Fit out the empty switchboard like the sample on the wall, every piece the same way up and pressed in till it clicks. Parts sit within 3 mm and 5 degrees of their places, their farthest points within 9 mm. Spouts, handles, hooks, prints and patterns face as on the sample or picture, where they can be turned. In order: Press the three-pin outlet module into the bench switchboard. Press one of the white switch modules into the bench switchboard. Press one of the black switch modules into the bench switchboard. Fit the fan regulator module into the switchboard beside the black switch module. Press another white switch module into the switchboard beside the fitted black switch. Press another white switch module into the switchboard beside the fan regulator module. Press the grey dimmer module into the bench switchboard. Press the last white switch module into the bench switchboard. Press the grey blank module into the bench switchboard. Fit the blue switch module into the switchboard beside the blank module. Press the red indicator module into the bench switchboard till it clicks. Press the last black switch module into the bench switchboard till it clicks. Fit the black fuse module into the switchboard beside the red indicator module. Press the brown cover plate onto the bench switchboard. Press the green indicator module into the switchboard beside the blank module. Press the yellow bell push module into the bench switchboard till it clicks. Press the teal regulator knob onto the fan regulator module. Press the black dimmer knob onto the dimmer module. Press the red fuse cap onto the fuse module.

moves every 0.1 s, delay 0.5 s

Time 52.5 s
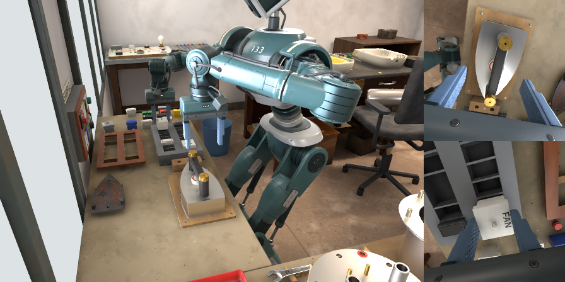C527 R449623536500600500404500472044e456578610 L495593426500600500404500472075e563552398

R500514500
R500517500
R500518501
hold
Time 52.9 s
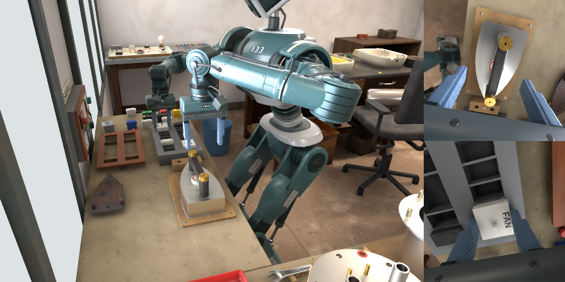C527 R449629536500600500404500472044e457580610 L495593426500600500404500472075e563552398

hold
R500508501
R500501501500500499511
R500500500
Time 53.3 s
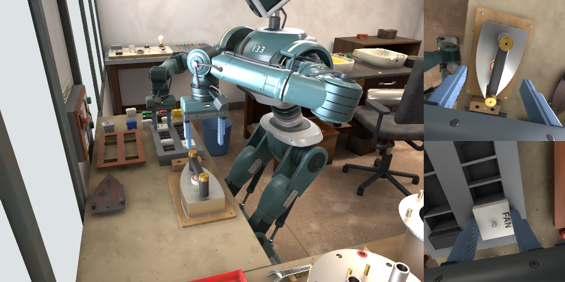C527 R449630536499600500404499472044e458581610 L495593426499600500404499472075e563552398

R500499500
hold
hold
hold
R499495503
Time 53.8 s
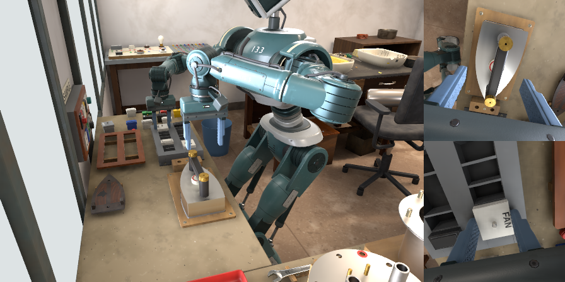C527 R449630536500600501404500472047e457581610 L495593426500600500404500472075e563552398

R498489507500500500503
R495485517
R491485527500499500500
R486491535500498500500
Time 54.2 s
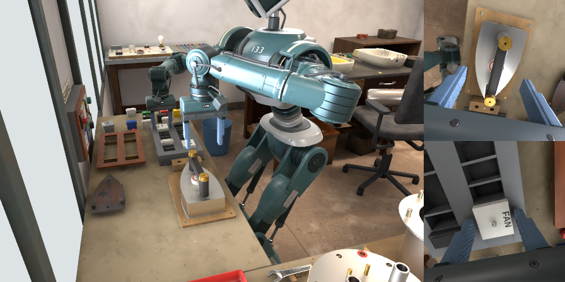C527 R449630536500600500404500472055e458581610 L495593426500600500404500472075e563552398

R482497539500498500500
R479500540500498500500
R476500540
R473500539501498500500
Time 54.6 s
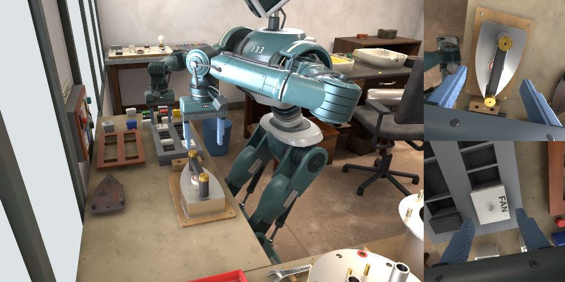C527 R448626539500600500404500472058e458579614 L495593426500600500404500472075e563552398

R470500538
R467501536500498500500
R464502536
R461502535501498501500
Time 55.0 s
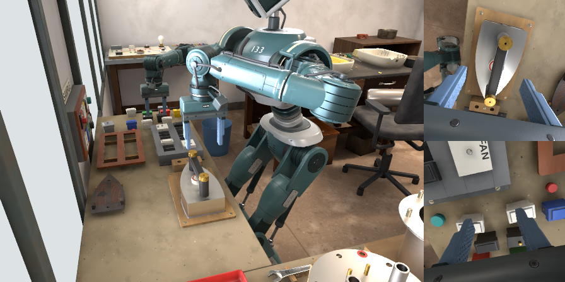C527 R440623555500600500405500469058e465574627 L495593426500600500404500472075e563552398

R460502534
R462502529500498500500
R466501525
R477500516
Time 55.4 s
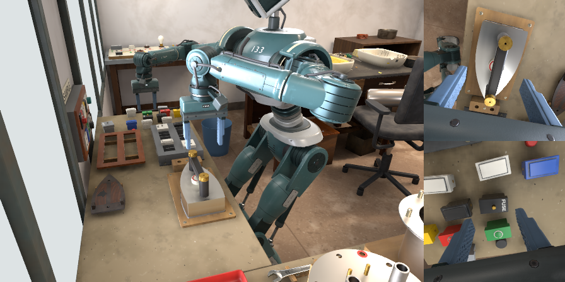C527 R425624574500600500406500466058e470571634 L495593426500600500404500472075e563552398

R488500508
R496501502
hold
hold
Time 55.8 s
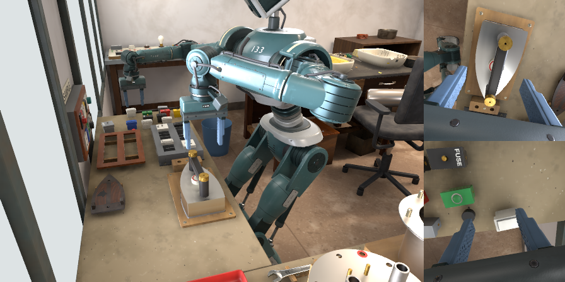C527 R408625587500600499407500464058e469571633 L495593426500600500404500472075e563552398

hold
R500500500
hold
R500502500
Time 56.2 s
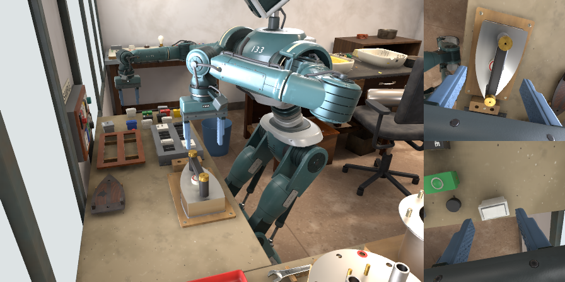C527 R403625591500600500407500463058e467571630 L495593426500600500404500472075e563552398

R500505499
R500509499
R500512500
R500513500
R500511500
R500508500
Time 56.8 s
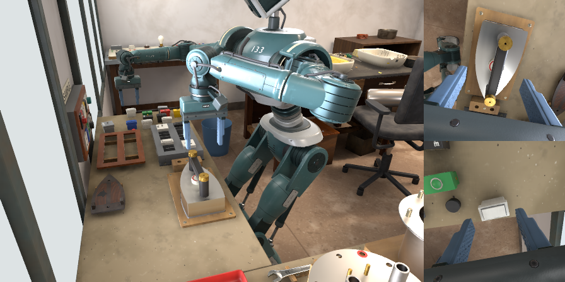C527 R403626591500600500407500463058e467571630 L495593426500600500404500472075e563552398

R500505501
R500503500
R500501500
hold
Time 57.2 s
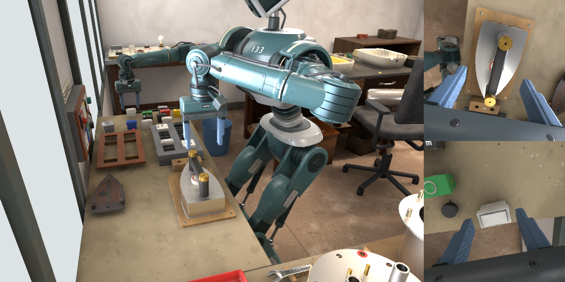C527 R403630590500600500407500463058e467572630 L495593426500600500404500472075e563552398

R500499500500500500478
hold
hold
hold
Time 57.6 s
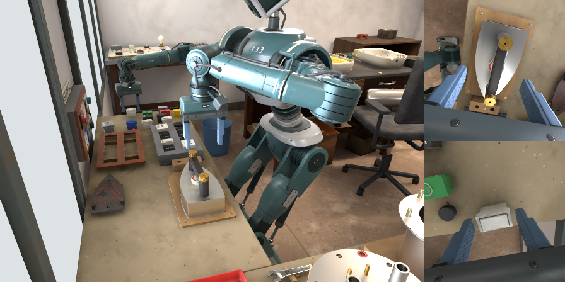C527 R403633591500600500407500463058e467573630 L495593426500600500404500472075e563552398

hold
hold
hold
hold
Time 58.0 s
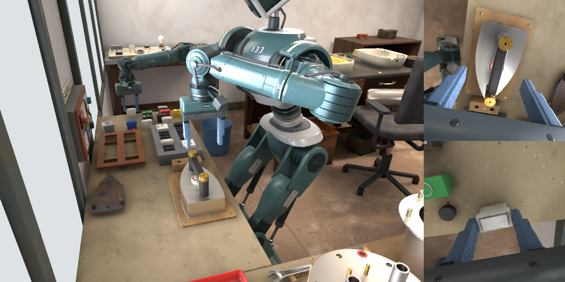C527 R403633590500600500407500463046e467573630 L495593426500600500404500472075e563552398

R500496500
R500490500
R502478499
R505467496
R514462489500501500500
R523463481
R530472474500501500500e503491505
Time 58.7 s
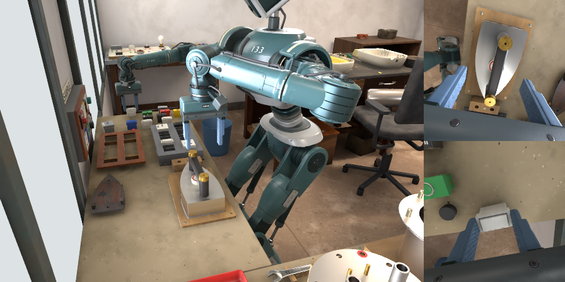C527 R403631590500600500407500463044e467573630 L495593426500600500404500472075e563552398

R535484470e502494503
R538494468500501499500e501497502
R538499468500502499500
R538501468
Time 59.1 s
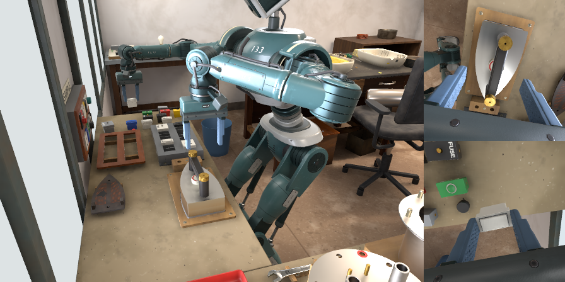C527 R407617587499600500407499464044e468569631 L495593426500600500404500472075e563552398

R538502467499501499500
R537504467499502500500
R537507468
R537509468500501499500
